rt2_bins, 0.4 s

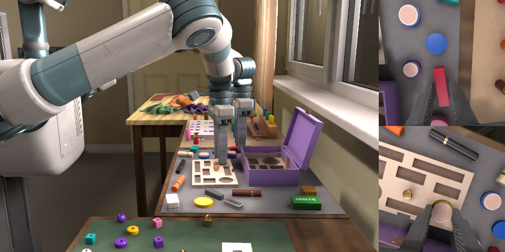R 548 51 759, 0 0 -100, -17 99 0, 37. L 627 181 756, 0 0 -100, -10 100 0, 28. Base. Camera 466 -917 1091, -1 97 -23, 100 1 -2

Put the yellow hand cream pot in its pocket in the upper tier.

0 128 128 128 128 128 128 194 128 128 128 129 128 129 200 128 128 128
